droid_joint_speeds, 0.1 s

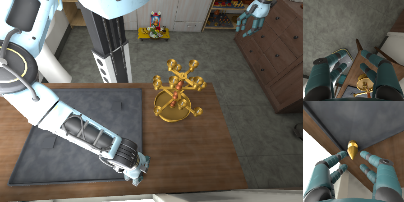R joints 60 62 -102 75 82 -37 -82, 479 -412 63, 22 4 -98, -19 98 0, 30, tips 19 -23 131, 19 24 131, -19 24 131, -19 -23 131. L joints 99 64 -109 89 -86 79 -5, 502 379 299, 0 0 -100, 88 -47 0, 32, tips 19 24 131, 19 -24 131, -19 -24 131, -19 24 131. Torso joints 852. Base. Camera 527 -448 686, -29 44 -85, 79 61 5

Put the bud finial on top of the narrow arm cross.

[-0.11, -0.09, 0.02, -0.15, 0.05, 0.09, -0.07, 0.82, 0.000, -0.060, -0.011, 0.000, 0.049, -0.011, 0.000, 0.049, -0.011, 0.000, -0.049, -0.011, 0.00, 0.00, 0.00, 0.00, 0.00, 0.00, 0.00, 0.71, 0.000, 0.000, 0.000, 0.000, 0.000, 0.000, 0.000, 0.000, 0.000, 0.000, 0.000, 0.000, 0.000, 0.000, 0.000, 0.00]
